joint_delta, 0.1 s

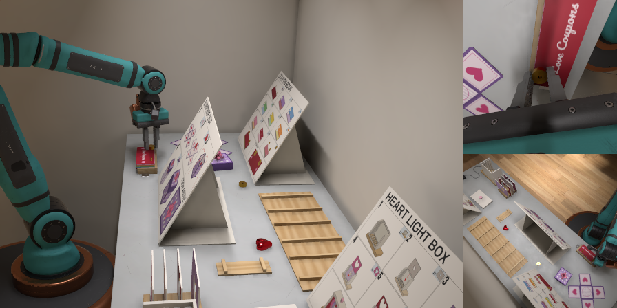R joints -8 -22 131 0 71 -91, 412 47 49, 0 0 -100, -99 -15 0, 24. Base. Camera -43 -1736 727, 36 86 -36, 93 -37 3

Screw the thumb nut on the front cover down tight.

R500499501500498870488 B500500500
